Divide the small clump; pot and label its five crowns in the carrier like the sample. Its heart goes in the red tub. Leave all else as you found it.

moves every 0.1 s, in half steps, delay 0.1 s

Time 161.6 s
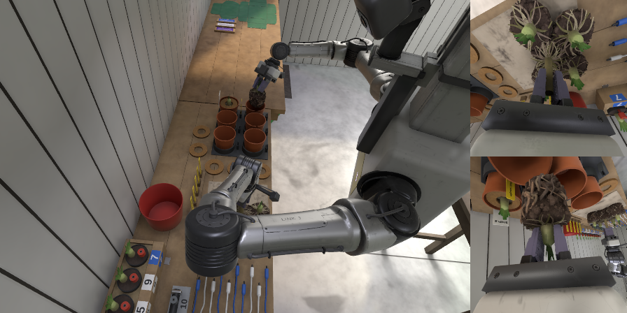C549 R536688510457580458569500428021e637645522 L518707375500600500444500417013e496623306

R498560521
R497562501
R498562499
R500560500
R499558502
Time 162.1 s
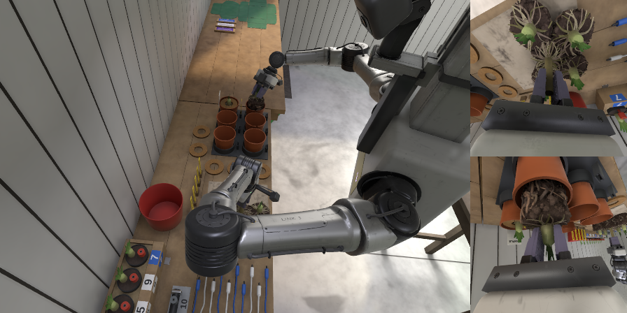C549 R537705519456580459568500426021e635650521 L518707375500600500444500417013e496623306

R498550499
R498544499500500500512
R498526499
hold
R499500502
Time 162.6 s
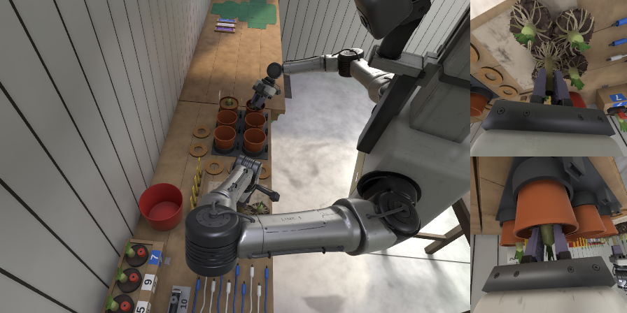C549 R537717519456580459568500426021e633655520 L518707375500600500444500417013e496623306

hold
hold
hold
R501474503
R504448505e514470507
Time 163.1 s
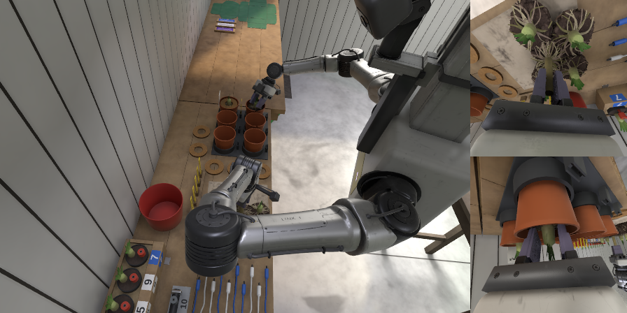C549 R537717519456580459568500426033e633655520 L518707375500600500444500417013e496623306

R508422510
R508412506
R507408478500498500500
R508416445
R507438413500496500500
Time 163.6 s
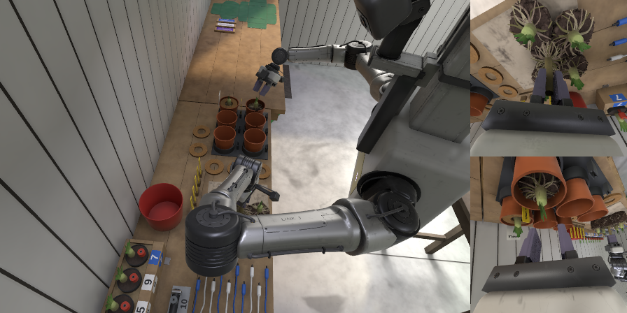C549 R539697517456580459568500427033e638647522 L518707375500600500444500417013e496623306

R508462395500496500500
R507484385500496500500
R506494382499496502500e497494501
R505502381
R504506382497496501500
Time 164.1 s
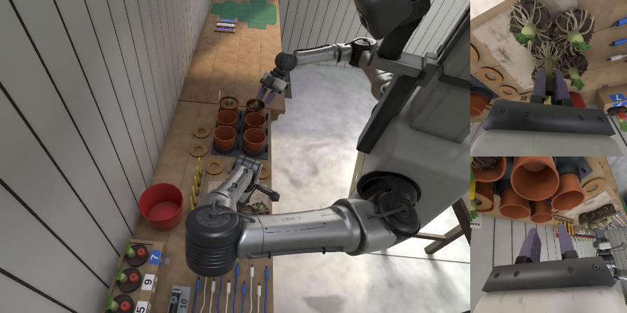C549 R541690489457580458570501429033e641644522 L518707375500600500444500417013e496623306

R505512383498496499500
R505514383500496500500
R505516383500496500500
R505520383500496500500
R504522385e433526489
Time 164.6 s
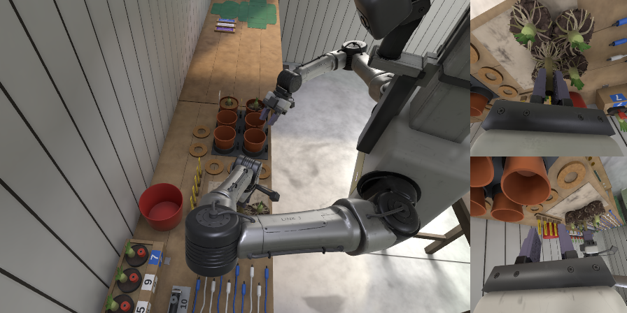C549 R543693459458580457572500431033e633648522 L518707375500600500444500417013e496623306

R502522384500496500500
R502522384
R504524385498496499500
R504528385
R501528386500496500500
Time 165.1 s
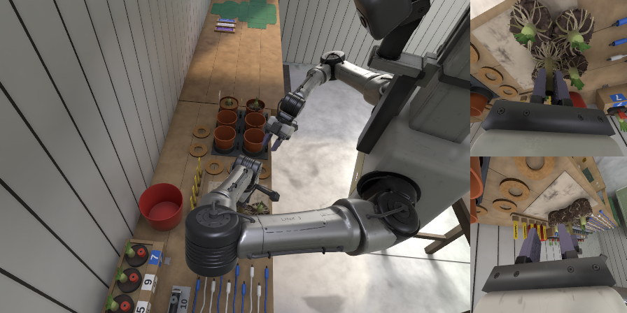C549 R544699429460580455574500433033e613658517 L518707375500600500444500417013e496623306

R500528385
R501530386499496502500
R500532387
R498532391500496500500e425556417
R492530404e435544421
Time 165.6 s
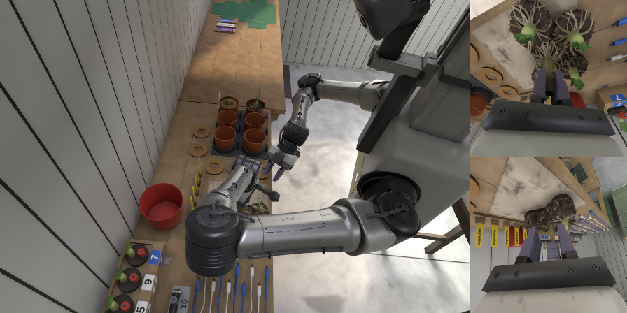C549 R544707403461580454576500435033e592675500 L518707375500600500444500417013e496623306

R486526419
R479522441
R477518458
R482510481
hold
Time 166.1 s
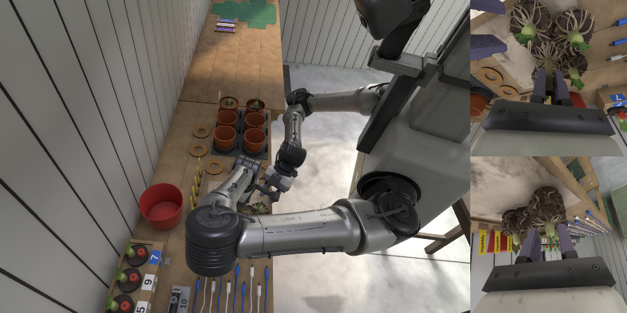C549 R540713383461580454577500436033e579684484 L518707375500600500444500417013e496623306

hold
hold
hold
R491508492
R483516482
R477520473
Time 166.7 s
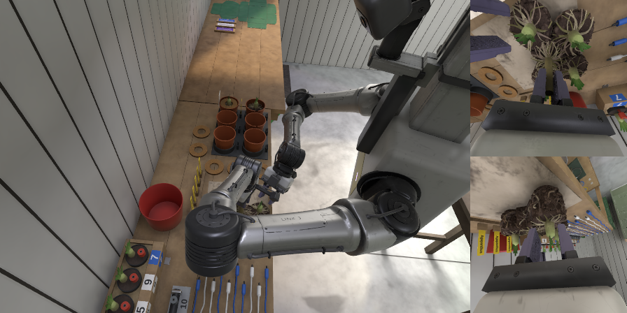C549 R539714383461580454577500436033e579684482 L518707375500600500444500417013e496623306

R477518473
R476514475
R478510478
R486504486
R494502494
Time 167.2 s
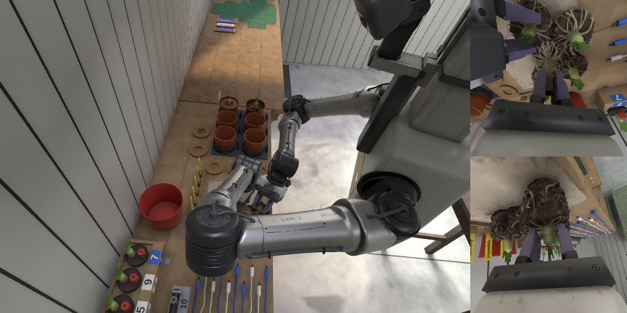C549 R534718376461580454577500436033e575687475 L518707375500600500444500417013e496623306

hold
R500500500500500500497
hold
hold
hold
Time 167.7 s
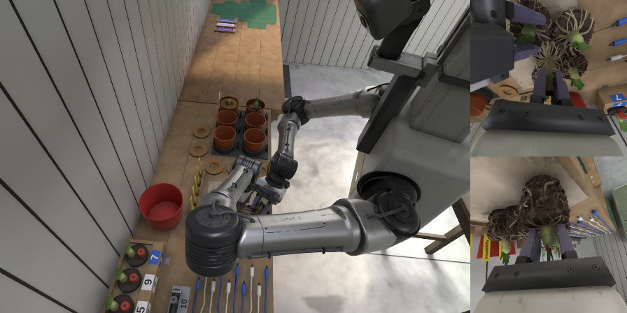C549 R533719375461580454577500436030e575687475 L518707375500600500444500417013e496623306

R499500502500500500497
hold
R497498501500500500497
R498498499
R498500499500500500497
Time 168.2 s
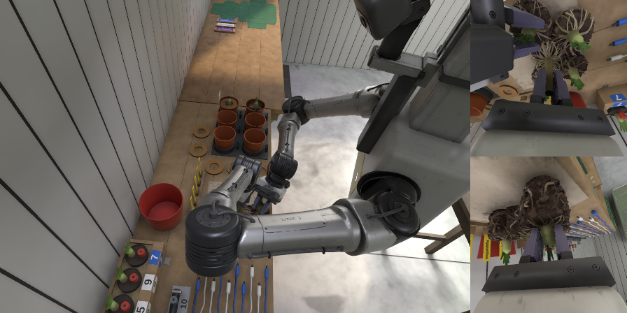C549 R533719375462580454577500436024e575687475 L518707375500600500444500417013e496623306

hold
R500500500500500500497
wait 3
R506500502
R515498503
R521496502
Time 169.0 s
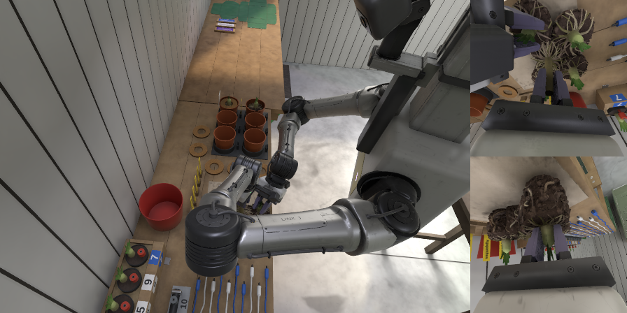C549 R534719375462580454577500436021e575687475 L518707375501600500444500417013e496623306

R519492501
R516490501
R515488503
R509492501
R503494499
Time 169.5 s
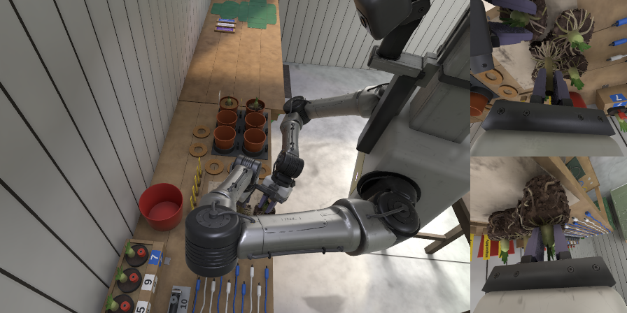C549 R539717376462580454577500436021e577688476 L518707375501600500444501417013e496623305

R500496500
hold
R502496501
R514484504
R529468514e502486518
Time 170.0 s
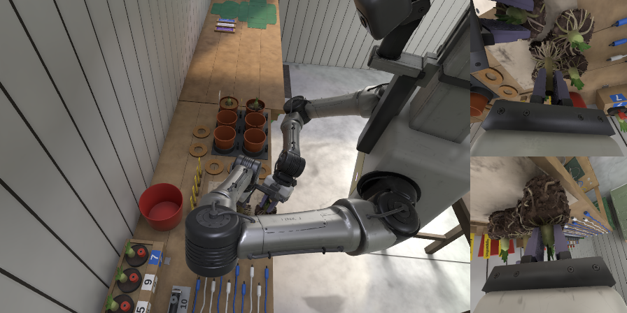C549 R539717376462580454577500436021e577688476 L518707375501600500444501417013e496623305

R536454543500502500500e515474546
R534448575e532462571
R522452601500504500500e550452591
R511458610e563444597
R500462613500504500500e573436596
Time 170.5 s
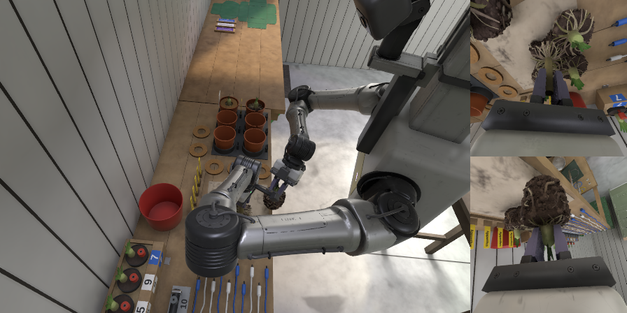C549 R547706389461580454576500435021e583681489 L518707375501600500444501417013e496623305

R494466614500504500500
R490468616500504500500
R489472618500504500500
R488474617
R486476615500504500500
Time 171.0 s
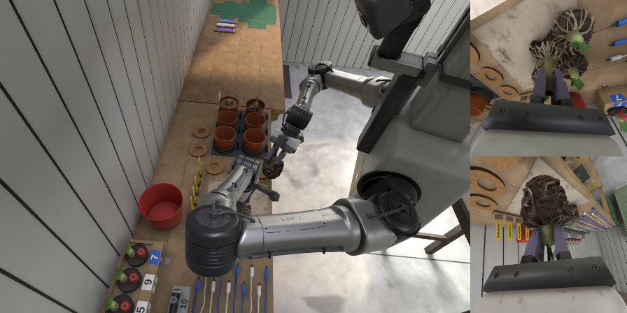C549 R547698419460580455574500432021e604664511 L518707375501600500444501417013e496623305

R483476616
R483478616501504503500
R480482617501504503500
R480484617500504500500
R480486617500504500500
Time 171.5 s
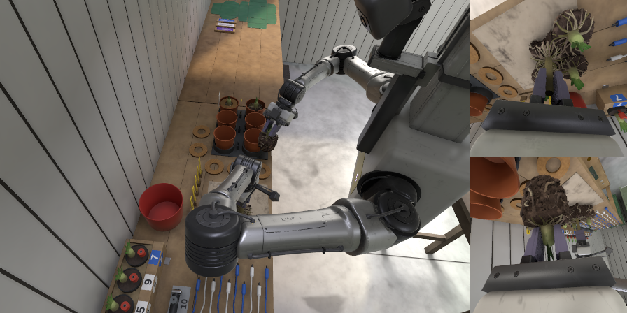C549 R543693449458580457572500430021e625651520 L518707375501600500444501417013e496623305

R480490617500504500500
R479494615500504500500e533480505
R476498616502504501500e518486502
R478510610502504501500e513492502
R481524598500504500500
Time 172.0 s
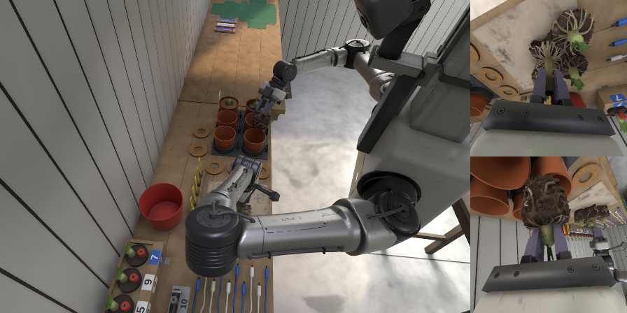C549 R538691478457580458569500428021e635646522 L518707375501600500444501417013e496623305

R487540563
R492554526
R498562503
R500562500
R500560500
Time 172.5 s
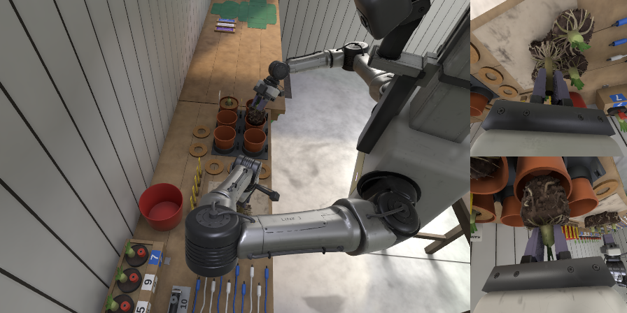C549 R535702492456580458568499427021e635649522 L518707375501600500444501417013e496623305

R498558499
R498554499
R500546500500502500511
R499526502
hold
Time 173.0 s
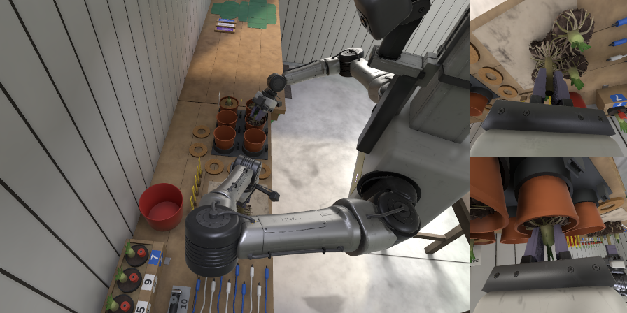C549 R535715492456580459568500427021e633655520 L518707375501600500444501417013e496623305

R499500502
hold
hold
hold
hold
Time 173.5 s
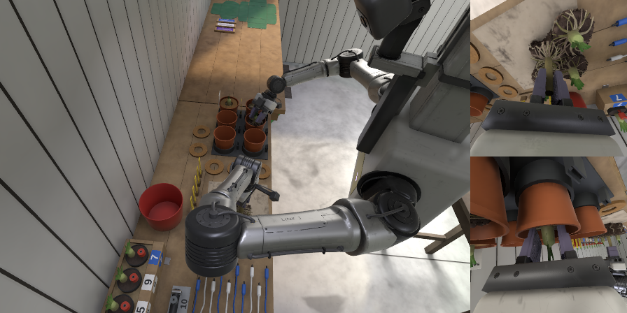C549 R535718493455580459568500426032e633656520 L518707375501600500444501417013e496623305

R501474503
R504448505
R508422510502498501500e521462509
R508414503500496500500e516460508
R495416475500490500500
